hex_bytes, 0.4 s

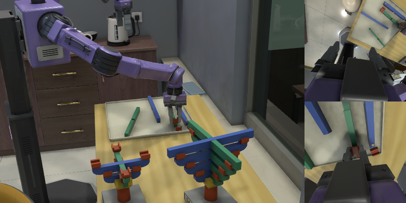R 70 727 1522, 0 100 0, 100 0 8, 26. L -152 371 1834, 0 100 0, 41 0 -91, 94. Base. Camera 772, -2 39 92, 100 4 0

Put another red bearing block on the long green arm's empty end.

7FC8047FE800800800909800800800800800800000800800800
